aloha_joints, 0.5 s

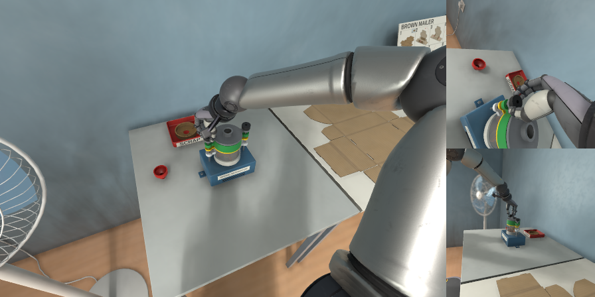R joints 150 38 24 109 -70 -29 28, 530 -151 171, 0 -1 -100, 94 34 0, 19, tips 11 22 104, 20 53 105, 5 54 106, -8 36 47. Torso joints 630. Base. Head -22 48. Camera 124 -33 582, 62 -25 -74, -38 -92 0
[2.613, 0.665, 0.411, 1.899, -1.222, -0.499, 0.490, 0.24, 0.011, 0.022, 0.104, 0.020, 0.053, 0.105, 0.005, 0.054, 0.106, -0.008, 0.036, 0.047, 0.630, 0.000, 0.000, 0.000, -0.390, 0.832]

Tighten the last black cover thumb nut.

[2.684, 0.063, 0.232, 1.868, -1.139, -0.694, 1.693, 0.05, 0.015, 0.040, 0.098, 0.019, 0.046, 0.103, 0.005, 0.042, 0.101, -0.008, 0.036, 0.046, 0.629, 0.000, 0.000, 0.000, -0.388, 0.832]
